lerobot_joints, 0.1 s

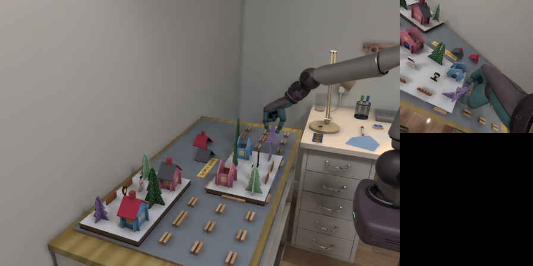R joints -19 0 -44 111 24 36 -39, 472 -120 156, 1 0 -100, 100 -1 1, 11, tips 15 27 124, 16 60 125, 7 45 63, -10 43 56, -22 41 51. Torso joints 541. Base. Camera 282 1044 631, 36 -85 -39, -92 -39 0
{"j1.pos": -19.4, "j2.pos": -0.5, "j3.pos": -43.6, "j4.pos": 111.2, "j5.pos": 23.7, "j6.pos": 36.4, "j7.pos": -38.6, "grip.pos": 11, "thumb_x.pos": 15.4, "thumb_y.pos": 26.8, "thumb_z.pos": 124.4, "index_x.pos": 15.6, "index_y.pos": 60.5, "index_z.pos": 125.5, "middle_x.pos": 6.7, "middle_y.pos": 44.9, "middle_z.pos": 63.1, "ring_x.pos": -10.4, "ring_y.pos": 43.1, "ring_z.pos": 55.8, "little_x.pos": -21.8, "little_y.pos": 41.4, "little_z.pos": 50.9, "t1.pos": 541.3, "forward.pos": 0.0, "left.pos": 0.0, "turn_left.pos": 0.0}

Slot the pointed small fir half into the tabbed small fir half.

{"j1.pos": -19.0, "j2.pos": 0.8, "j3.pos": -43.8, "j4.pos": 112.8, "j5.pos": 27.0, "j6.pos": 34.5, "j7.pos": -41.9, "grip.pos": 0, "thumb_x.pos": 16.8, "thumb_y.pos": 39.8, "thumb_z.pos": 121.4, "index_x.pos": 17.4, "index_y.pos": 49.4, "index_z.pos": 121.8, "middle_x.pos": 6.6, "middle_y.pos": 44.3, "middle_z.pos": 63.7, "ring_x.pos": -10.1, "ring_y.pos": 42.6, "ring_z.pos": 55.9, "little_x.pos": -21.1, "little_y.pos": 40.5, "little_z.pos": 51.7, "t1.pos": 541.3, "forward.pos": 0.0, "left.pos": 0.0, "turn_left.pos": 0.0}
